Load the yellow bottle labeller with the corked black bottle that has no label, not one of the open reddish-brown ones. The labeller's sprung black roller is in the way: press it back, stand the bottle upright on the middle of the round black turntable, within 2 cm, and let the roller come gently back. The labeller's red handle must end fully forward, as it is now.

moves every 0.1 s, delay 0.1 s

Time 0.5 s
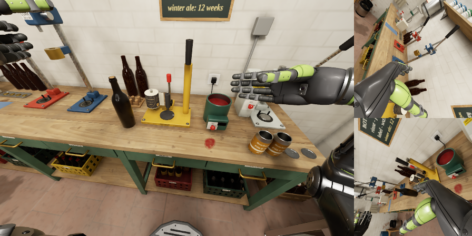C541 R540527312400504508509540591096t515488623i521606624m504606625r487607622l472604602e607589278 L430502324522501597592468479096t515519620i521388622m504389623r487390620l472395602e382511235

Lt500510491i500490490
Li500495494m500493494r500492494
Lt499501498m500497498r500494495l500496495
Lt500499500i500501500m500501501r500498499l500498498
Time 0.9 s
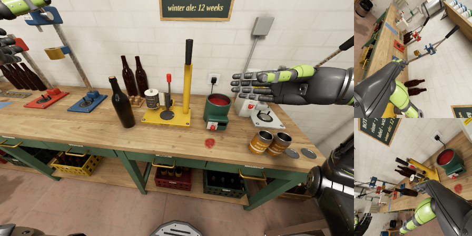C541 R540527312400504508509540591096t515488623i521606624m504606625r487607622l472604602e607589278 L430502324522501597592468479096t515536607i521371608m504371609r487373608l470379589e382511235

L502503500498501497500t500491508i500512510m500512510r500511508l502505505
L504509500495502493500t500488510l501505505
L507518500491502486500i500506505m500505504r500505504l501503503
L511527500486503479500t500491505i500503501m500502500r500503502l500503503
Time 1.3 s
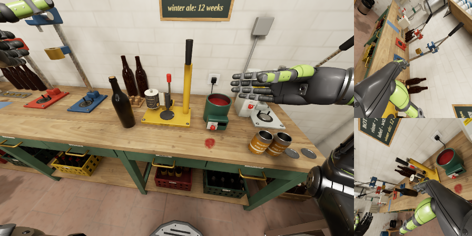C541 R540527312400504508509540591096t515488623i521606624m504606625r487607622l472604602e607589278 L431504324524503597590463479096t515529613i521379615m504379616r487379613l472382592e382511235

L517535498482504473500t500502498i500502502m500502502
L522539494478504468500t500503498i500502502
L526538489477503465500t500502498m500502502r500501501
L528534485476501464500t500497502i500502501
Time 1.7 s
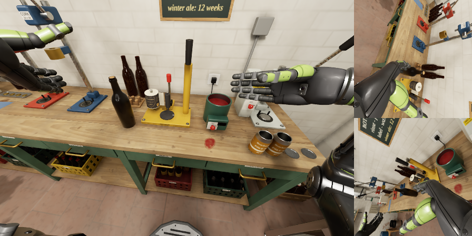C541 R540527312400504508509540591096t515488623i521606624m504606625r487607622l472604602e607589278 L438520323533517593567427490096t515525616i521382617m504382618r487382615l472385594e380513239

L529530482476499464500t500487505i500509503m500505501
L530524481476498464500t500500501i500501500m500501500
L531519481475496464500t500502499i500498499m500499500
L530514481475495464500i500495498
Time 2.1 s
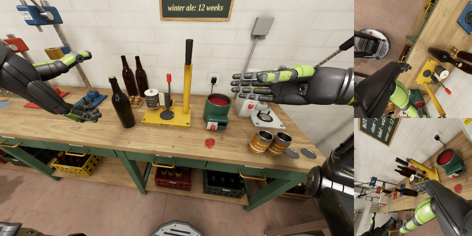C541 R540527312400504508509540591096t515488623i521606624m504606625r487607622l472604602e607589278 L451534316545528585519404521096t515518619i521388620m504385619r487382615l472385595e377518244

L528509482474494465500
L526505483474493466500
L522500486474492467500e491527512
L518496489473491467500e491532513
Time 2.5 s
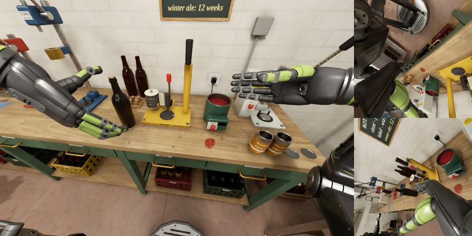C541 R540527312400504508509540591096t515488623i521606624m504606625r487607622l472604602e607589278 L462538309553533578474419552096t515523617i521384618m504383619r487382615l472385595e374526248

L513493494472490468500e491536513
L509492498472490469500e492540512
L503491502472490469500
L498490506471490470500
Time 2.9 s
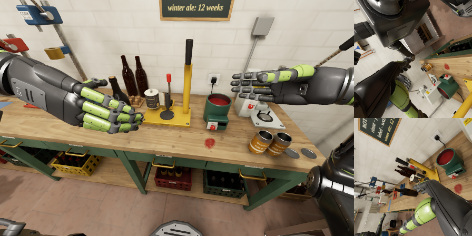C541 R540527312400504508509540591096t515488623i521606624m504606625r487607622l472604602e607589278 L470536305560538571433476570096t515523617i521383618m504383619r487382615l472385595e370541253

L493490511470490471500
L488491515470489471500
L483494520470489472500
L478497524469490472500
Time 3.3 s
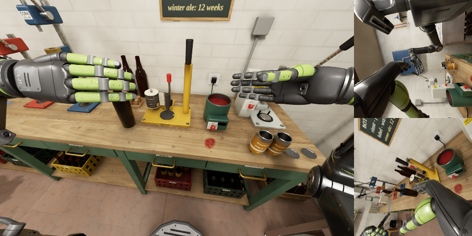C541 R540527312400504508509540591096t515488623i521606624m504606625r487607622l472604602e607589278 L467533310568539562426539555096t515523617i521383618m504383619r487382615l472385595e370566259

L473501527469490472500
L470505530469490473500
L467510532469490473500
L464515535468490473500
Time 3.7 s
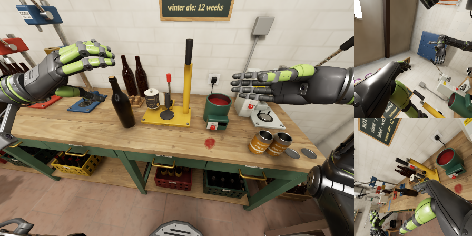C541 R540527312400504508509540591096t515488623i521606624m504606625r487607622l472604602e607589278 L455533322575537554448584515096t515523617i521383618m504383619r487382615l472385595e374584256

L462519535470491474500
L462523534472491475500
L463528533473492476500
L465531532474493477500
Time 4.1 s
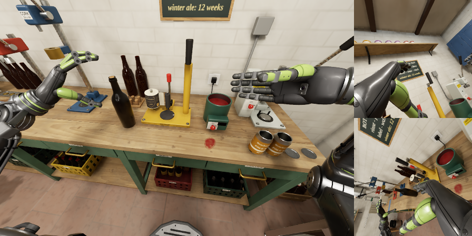C541 R540527312400504508509540591096t515488623i521606624m504606625r487607622l472604602e607589278 L441540336581530550482595473096t515523617i521383618m504383619r487382615l472385595e376591248

L467532529476493479500
L469534527478493480500
L471536525479493480500
L475537523480493481500
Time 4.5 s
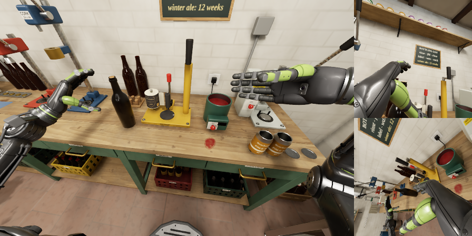C541 R540527312400504508509540591096t515488623i521606624m504606625r487607622l472604602e607589278 L424556351585519549521574436096t515523617i521383618m504383619r487382615l472385595e377592244

L479539521481494482500
L483541519481494482500
L487541517482494482500
L491542515482494482500e500499503
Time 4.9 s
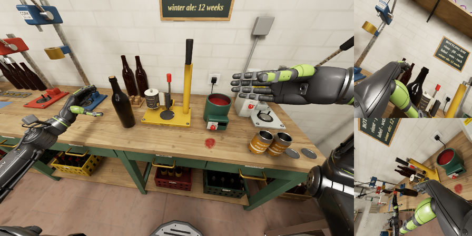C541 R540527312400504508509540591096t515488623i521606624m504606625r487607622l472604602e607589278 L414574361585509552544543421096t515523617i521383618m504383619r487382615l472385595e377593243

L495539512484494484500e500499504
L498535509487495487500e501502504
L501528506490496490500e503505504
L503518504493497493500
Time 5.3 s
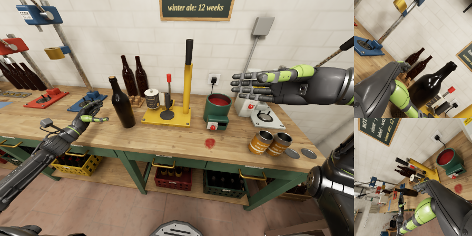C541 R540527312400504508509540591096t515488623i521606624m504606625r487607622l472604602e607589277 L411592368581502558558510419096t515523617i521383618m504383619r487382615l472385595e377594245

L503509502496498496500
hold
hold
L501498498
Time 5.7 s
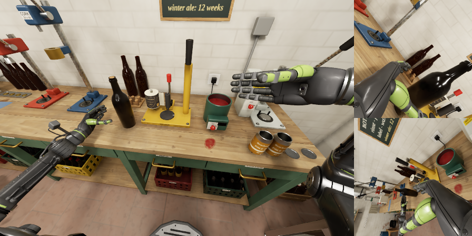C541 R540528312400504508509540591096t515488623i521606624m504606625r487607622l472604602e607589277 L411598369580500561561500420096t515523617i521383618m504383619r487382615l472385595e379595246

hold
hold
L502497498
L502497497
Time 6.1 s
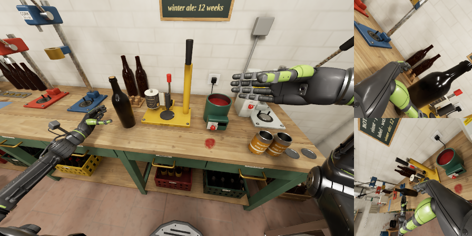C541 R540528312400504508509540591096t515488623i521606624m504606625r487607622l472604602e607589277 L411598369580500561561500420096t515523617i521383618m504383619r487382615l472385595e379595246

hold
hold
hold
L506498504t500496503i500505503m500505503r500505503l500504504
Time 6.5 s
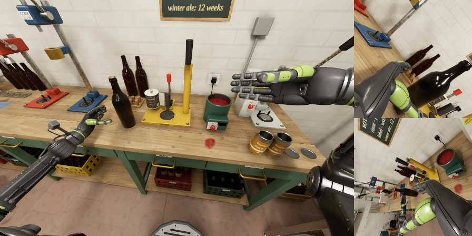C541 R540527312400504508509540591096t515488623i521606624m504606625r487607622l472604602e607589277 L411597369580500560560501420096t515523617i521383618m504383619r487382615l472385595e378595245

L512497510t500490504i500505502m500504501
L519496516t500499500i500504502m500504502
L523497520t500494502i500503502m500502501r500501501
L525497521t500481505i500511504m500506502
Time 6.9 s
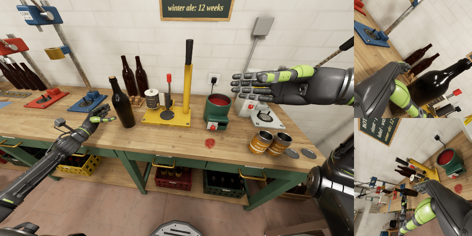C541 R540527312400504508509540591096t515488623i521606624m504606625r487607622l472604602e607589278 L416597373580500560560501420096t515517620i521388620m504387621r487387618l472389598e380597250

L524496520t500500501i500499499m500500501
L519496515t500491502i500506502m500504501
L513497510t500511496i500494498m500497499
R501499498 L507498504t500508497
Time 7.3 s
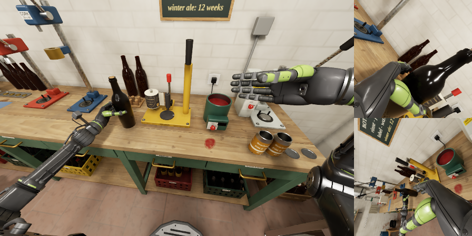C541 R540528312400504508509540591096t515488623i521606624m504606625r487607622l472604602e607589277 L426596382580500560560501420096t515510622i521392622m504390623r487387618l472390598e383599260

L502499500
Lm500499500
hold
hold
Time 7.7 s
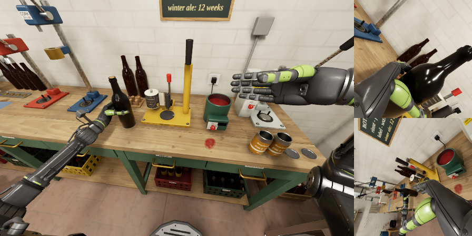C541 R540527312400504508509540591096t515488623i521606624m504606625r487607622l472604602e607589277 L427596383580500560560501420096t515518620i521389621m504388622r487387618l472390598e384600262

L501498499
Lt500496503i500503503m500505503r500505503l500505503
hold
Lt500495503i500505503m500505503r500506503l500505503
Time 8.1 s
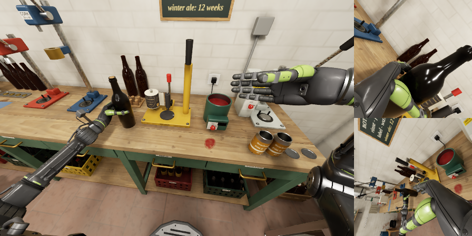C541 R540528312400504508509540591096t515488623i521606624m504606625r487607622l472604602e607589277 L427596383580500560560500420096t515518620i521389621m504388623r488388619l472391599e384600262

Lt500493502i500507502m500505501r500506501l500503503
Lt500494502i500506502m500506500r500506500
Lt501500500m500505500r500505500
Lt500502499i500507501m500506500r500505500
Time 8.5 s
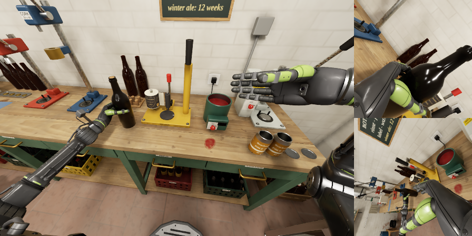C541 R540528312400504508509540591096t515488623i521606624m504606625r487607622l472604602e607589277 L428596383580500560560501420096t515511623i521397625m504396625r488397622l471396602e384600262

Lm500506500r500505500l500501501
Li500505500m500505500r500505500
Lt500501500i500504500m500505500r500505500
Li500504500m500506500r500505500l501503502
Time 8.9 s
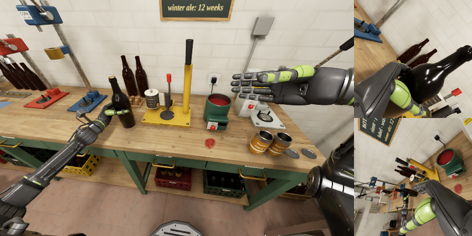C541 R540528312400504508509540591096t515488623i521606624m504606625r487607622l472604602e607589277 L427596383580500560560501420095t515513622i521403626m504402625r488402622l471397603e384600262

Li500504500m500505500r500505500l501504502
Li500504500m500505500r500505500
Li500504500m500505500r500505500l500502501
Lt500499500i500499500m500500501r500501500l500503501
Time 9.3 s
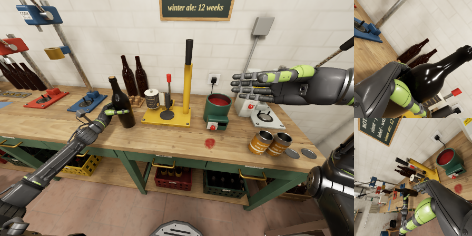C541 R540528312400504508509540591096t515488623i521606624m504606625r487607622l472604602e607589277 L427596383580500560560501420091t515514622i521408626m504409625r488408621l472401605e384600262

Lt500480505i500508501m500504500r500502500l500510504
Lt501460505i500518500m500509499r500505500
Lt502447500i500526498m500514498r500508500
Lt502450500i500527498m500515498r500509500l500505501
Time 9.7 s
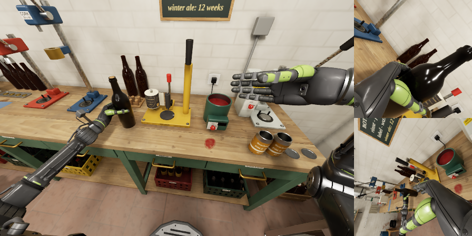C541 R540528312400504508509540591096t515488623i521606624m504606625r487607622l472604602e607589277 L428596383580500560560501420086t515511623i521410626m504410626r488409621l472408608e384600262

Lr500510500
L499499500499500499500m500516497
Lt500454499i499527497
hold
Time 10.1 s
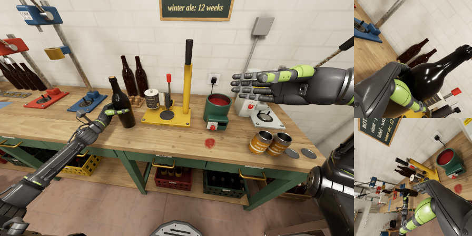C541 R540528312400504508509540591096t515488623i521606624m504606625r487607622l472604602e607589277 L428596383580500560560501420081t516506625i521410626m504410625r487409621l472410608e384600262

L500495500
L500488500
L502478499
L506464497
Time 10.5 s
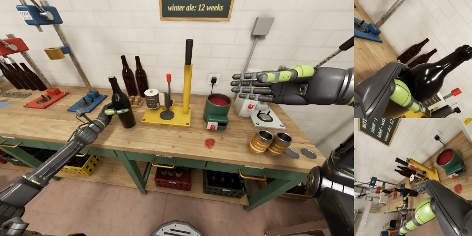C541 R540528312400504508509540591096t515488623i521606624m504606625r487607622l472604602e607589277 L428595383580500560560500420081t515506624i520411625m503411625r487410621l472411609e383598262

L517461494502496500500
L528469491501490501500
L535482490500486500500
L536489491501483500500t505454500i501525498m502514498r502510500l502503501
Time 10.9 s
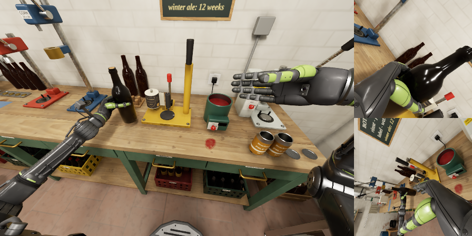C541 R541527311400504508509540591096t515488623i521606624m504606625r487607622l472604602e607589277 L434584382575500566566500425081t512506624i519411625m503411625r486409621l471410608e384598263

L536495491500482500500
L535495491500483500500
L535495491501483500500t506454500l501505501
L536496491501482500500
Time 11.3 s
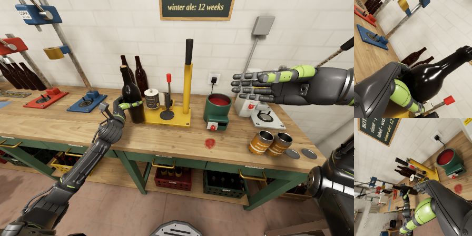C541 R540528311400504508509540591096t515488623i521606624m504606625r487607622l472604602e607589277 L446582379558501582582500442081t512506624i519411625m503411625r487409621l471409608e404617268

L538496491501482500500e564521515
L538496491500483500500t506455500l501503501e558511516
L537497493500483500500e548501520
L536497494500483500500e547496521
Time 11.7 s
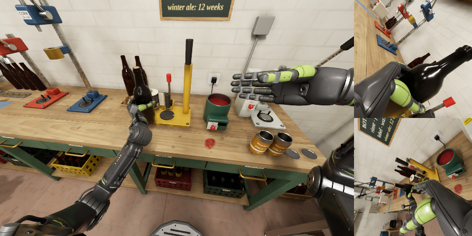C541 R540528311400504508509540591096t515488623i521606624m504606625r487607622l472604602e606589277 L461583376531501595595500469081t513506624i520411625m503411625r487409622l471410608e431626274

L535497500500484500500e549493520
L535498509500484500500e551488522
L531497514501487500500e541483523
L522497512501491501500e524482521
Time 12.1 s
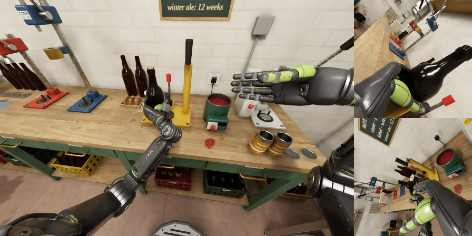C541 R540527311400504508509540591096t515488623i521606624m504606625r487607622l472604602e606589277 L476583377506501600600500494081t514506624i520411625m503411625r487409622l471410609e452623283

L511496506500495500500e510486516
L502496501
L499495499500500500500
hold
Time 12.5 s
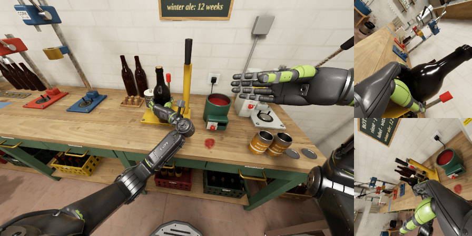C541 R540528311400504508509540591096t515488623i521606624m504606625r487607622l472604602e606589276 L482584380496500600600500504081t514506624i520411625m503411625r487410622l471410609e458618289

hold
L501498506
L502499514e499491512
L502499517e497487517
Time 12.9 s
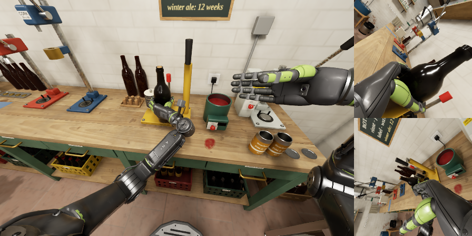C541 R540527311400504508509540591096t515488623i521606624m504606625r487607622l472604602e606589277 L482584382496500600600501504081t514506624i520411625m503411625r487410622l471410609e459617290

L501499516e499487514
L500497513
L501496510
L501496508
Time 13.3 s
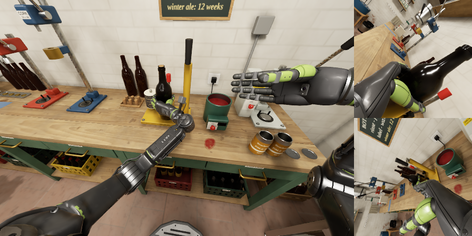C541 R540527311400504508509540591096t515488623i521606624m504606625r487607622l472604602e606588276 L483585388496500600600501504081t514506624i520411625m503411625r487409622l471410609e459612295

L500497508
L500496509t505456500i501526498m501514499r501509500l500503501e502491508
L501496509e500490509
L501497508e500490509
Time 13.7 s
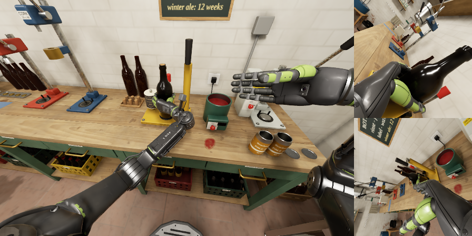C541 R540527311400504508509540591096t515488623i521606624m504606625r487607622l472604602e606589277 L484585394496500600600501504081t514506624i520411625m503411625r487409622l472410609e460610297

L500497506e499491508
L499497501
L498498496
L498500494
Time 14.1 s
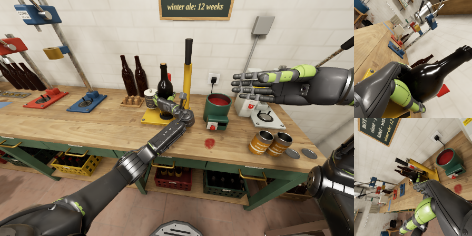C541 R540527311400504508509540591096t515488623i521606624m504606625r487607622l472604602e606588276 L485586396496500600600501504081t514506624i520411625m503411626r487409622l471410609e459607300

L498501495
L499500497
L499500499
L499499499
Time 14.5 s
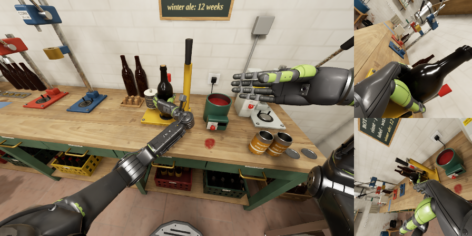C541 R540527311400504508509540591096t515488623i521606624m504606625r487607622l472604602e606588277 L484587395496500600600501504081t514506624i520411625m503411626r487409622l471410609e459608299

L499498499500500499500
Lt504457501
hold
hold
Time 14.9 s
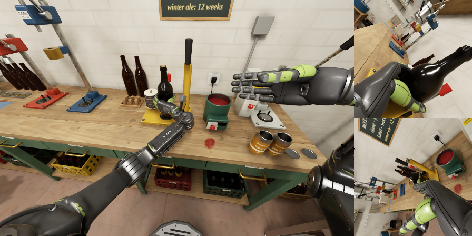C541 R540527311400504508509540591096t515488623i521606624m504606625r487607622l472604602e606588277 L484588395496500600600501504081t515506624i520411625m503411626r487409622l472410609e459608299

L498500499t503472503i500517500m500509500r500506500l500502501
Lt501493501i500504500m500502500r500501500l500501500
Lt500501499i500498500m500498500r500498500l500499500
Lt500503498i500496500m500496500r500496500l500498499
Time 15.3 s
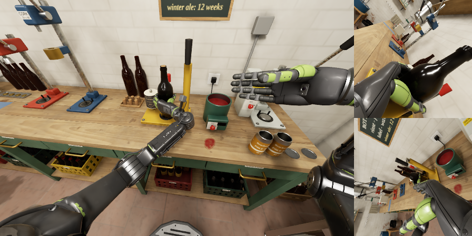C541 R540527311400504508509540591096t515488623i521606624m504606625r487607622l472604602e606589277 L484588395497500600600500503083t515508624i520411626m503411626r487410622l472410609e459609299

Lt500505497i500491500m500490500r500490500l500494498
Lt501516491i500476493m500478495r500479496l499477486
Lt501521487i501479493m501479494r501481495l500476485
Lt499512493m501485495r501487495l500486491
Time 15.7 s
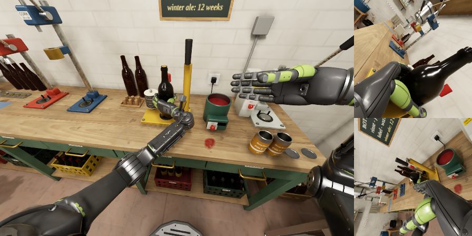C541 R540527311400504508509540591096t515488623i521606624m504606625r487607622l472604602e606589277 L484588396496500600600500504096t514517620i520399624m503399625r487398621l472401605e459609299

Lt500500501
Lt500494505r500498499
Lt502493504
Lt504496502
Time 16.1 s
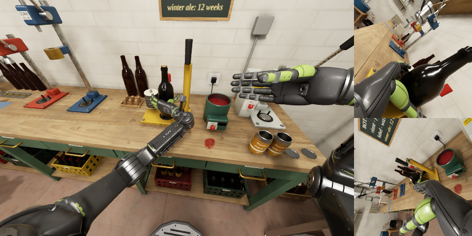C541 R540527311400504508509540591096t515488623i521606624m504606625r487607622l472604602e606589277 L484588396496500600600500504096t514527615i521385619m504385620r488385616l472387596e459609299

L499499497t502498500
L499498490
L499498482
L500497473
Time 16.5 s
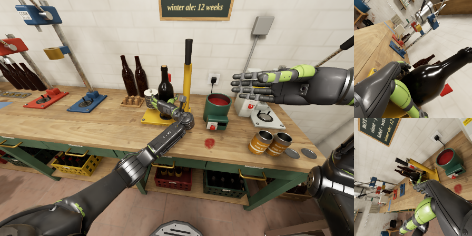C541 R540527311400504508509540591096t515488623i521606624m504606625r487607622l472604602e606589277 L484588394496500600600500504096t516521618i521385619m504385620r488385616l472387596e458609298

L500495466
L500493462e492512488
L500490461e492510489
L500487462e495509490
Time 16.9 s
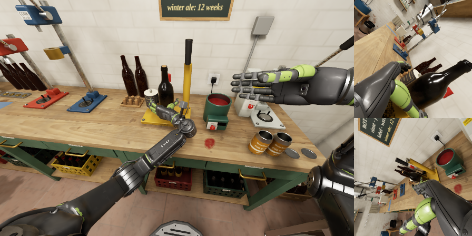C541 R540527311400504508509540591096t515488623i521606624m504606625r487607622l472604602e606589277 L485586380497500600600500503096t515521618i521385619m504385620r488385616l472387596e455615293

L501486466e498507492
L500488475
L500492484
L499496492
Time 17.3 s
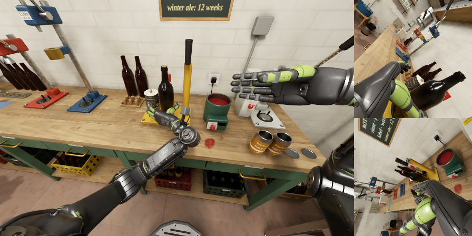C541 R540528312400504508509540591096t515488623i521606624m504606625r487607622l472604602e606589277 L485581366497500600600500503096t515521618i521385619m504385620r488385616l472387596e454619290

hold
hold
hold
hold
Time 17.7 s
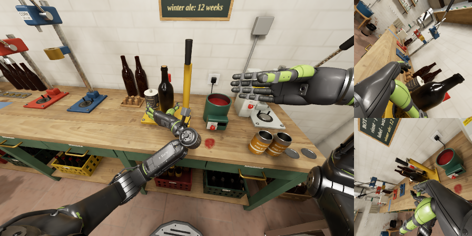C541 R540528312400504508509540591096t515488623i521606624m504606625r487607622l472604602e606589277 L485581364497500600600500503096t515521618i521385619m504385620r488385616l472387596e454619289

hold
L497499500
hold
hold
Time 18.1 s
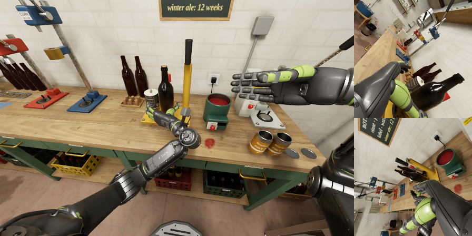C541 R540528312400504508509540591096t515488623i521606624m504606625r487607622l472604602e606589277 L485581365496500600600500504096t515521618i521385619m504385620r488385616l472387596e454619289

hold
hold
hold
hold
